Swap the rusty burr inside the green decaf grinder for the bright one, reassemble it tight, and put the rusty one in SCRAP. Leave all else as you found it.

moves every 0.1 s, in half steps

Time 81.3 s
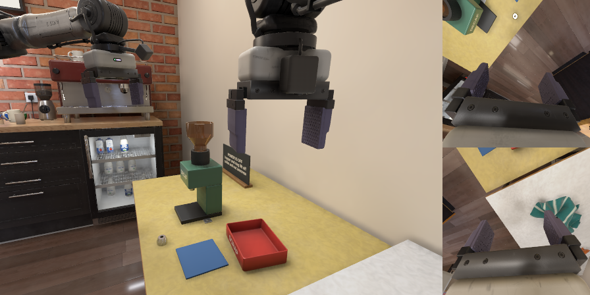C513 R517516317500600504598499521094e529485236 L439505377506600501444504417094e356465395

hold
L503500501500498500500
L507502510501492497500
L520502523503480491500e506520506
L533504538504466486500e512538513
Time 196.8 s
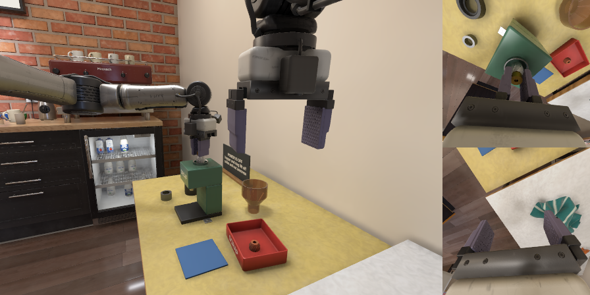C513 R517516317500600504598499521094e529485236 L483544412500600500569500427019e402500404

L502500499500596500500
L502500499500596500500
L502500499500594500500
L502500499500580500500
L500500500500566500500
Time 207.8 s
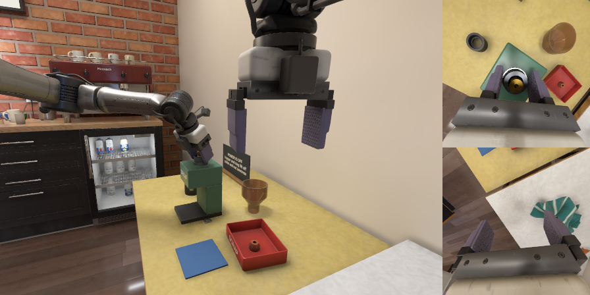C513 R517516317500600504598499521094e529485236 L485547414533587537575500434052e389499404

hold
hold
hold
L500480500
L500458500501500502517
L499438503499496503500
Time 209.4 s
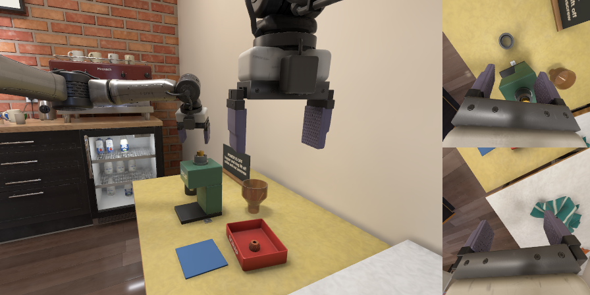C513 R517516317500600504598499521094e529485236 L477538433504594533599500487073e394498405

L488534527490464501500
L488538523490464501500
L490542520489464499500e512506498
L491542518489464497500
L493542517491464497500
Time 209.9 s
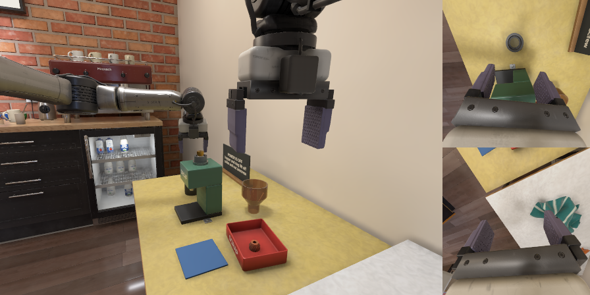C513 R517516317500600504598499521094e529485236 L474548439495597523598500522073e398500404

L492544515491464497500
L492544515491464497500
L494544514491466497500
L494544514490464495500
L494544514492464494500
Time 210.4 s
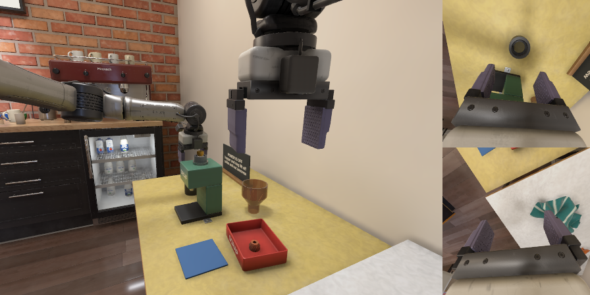C513 R517516317500600504598499521094e529485236 L472561443493599511585500553073e402505403

L494544514492464494500
L495542516491464492500
L495544516491464492500
L492542515494466494500
L494542514495466491500
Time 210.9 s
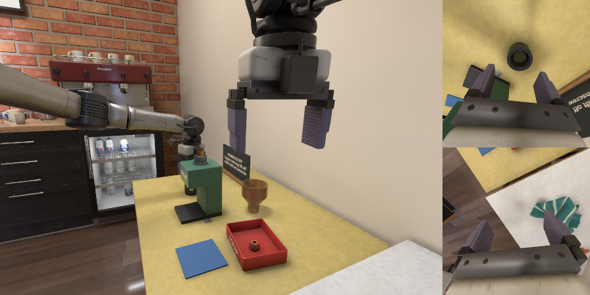C513 R517516317500600504598499521094e529485236 L471572447497600502562500578073e405510401

L495542516496474493500
L496538514497484497500
L499524509499492498500
hold
hold
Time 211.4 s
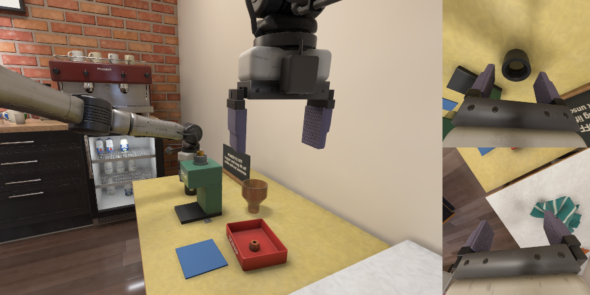C513 R517516317500600504598499521094e529485236 L470579450500600500553500585073e408514400

L500500500500500500500
L500500500
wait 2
L502516499
L506534498
L505548496
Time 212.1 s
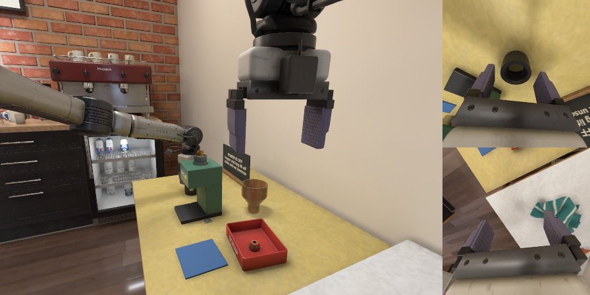C513 R517516317500600504598499521094e529485236 L470582450500600500553500585073e410515399

L501552497500500500460
L499544498500500500460
L498530501500500500460
L500516500
hold
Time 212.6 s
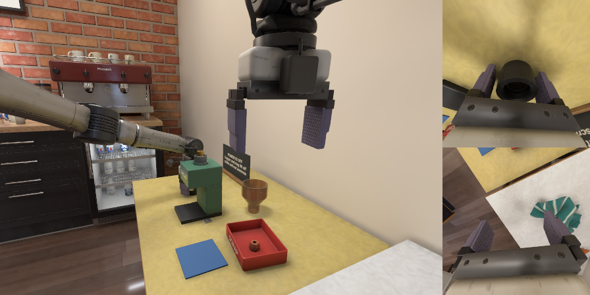C513 R517516317500600504598499521094e529485236 L470592449500600499553500585067e414520396

L500500500502500499460
L500498500500500500460
L499498503500500500490
L501498502500500500490
L500500500500500500490
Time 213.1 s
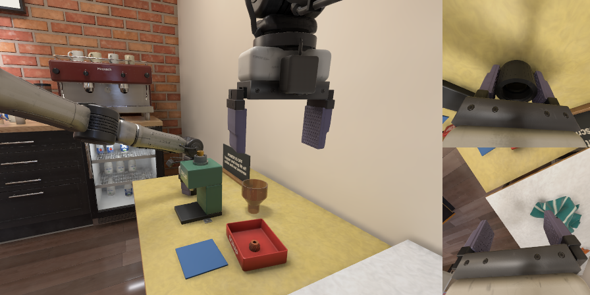C513 R517516317500600504598499521094e529485236 L470592449500600500553500585058e414520396

hold
hold
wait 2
L500482500
L502462499
L503438495
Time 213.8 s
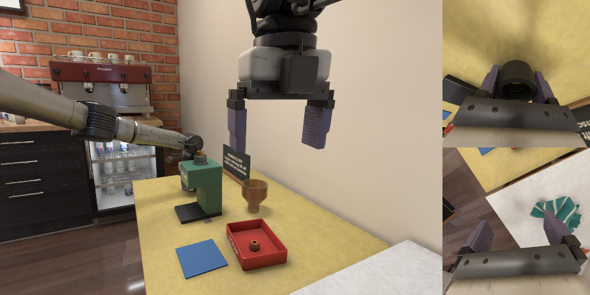C513 R517516317500600504598499521094e529485236 L471587449500600500553500585058e412518398

L506418486
L507408477500498500500
L511402469
L512402465498494501500
L514402464498490501500
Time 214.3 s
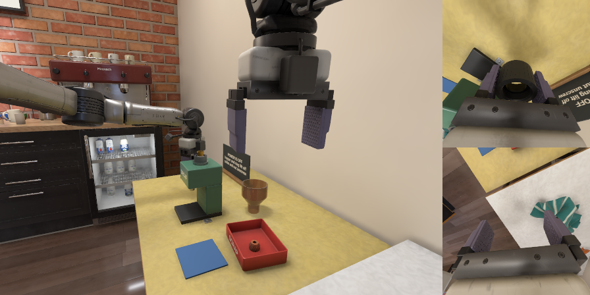C513 R517516317500600504598499521094e529485236 L473561442500600500550500586058e402508402

L514400464500488500500
L514402464500488500500
L514406458498490501500
L519412448498490501500
L524432431500488500500
